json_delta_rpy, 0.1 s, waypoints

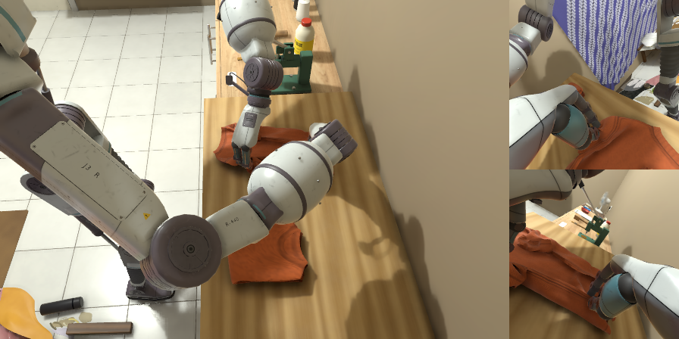R 663 -38 52, 0 6 -100, 20 98 6, 0, tips 23 51 151, 32 68 154, 6 66 153. L 458 -35 59, 1 -4 -100, 33 94 -4, 0, tips 21 -52 151, 30 -69 155, 6 -66 153. Base. Camera 438 -731 922, 4 60 -80, 100 -7 0

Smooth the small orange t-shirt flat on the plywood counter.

{"right": {"position": {"x": 2.8, "y": 12.5, "z": 3.9}, "rotation": {"roll": 0.3, "pitch": 0.0, "yaw": 0.0}, "thumb": {"thumb_x": 1.9, "thumb_y": 23.7, "thumb_z": -10.3}, "index": {"index_x": -3.3, "index_y": -16.8, "index_z": -7.4}, "middle": {"middle_x": 0.4, "middle_y": -6.7, "middle_z": -3.2}}, "left": {"position": {"x": 2.9, "y": 16.4, "z": 6.8}, "rotation": {"roll": -1.6, "pitch": 0.2, "yaw": 3.0}, "thumb": {"thumb_x": 3.8, "thumb_y": -23.4, "thumb_z": -10.4}, "index": {"index_x": -1.0, "index_y": 20.6, "index_z": -8.8}, "middle": {"middle_x": 0.6, "middle_y": 6.5, "middle_z": -3.1}}, "base": {"forward": 0.2, "left": 0.0, "turn_left": 0.0}}
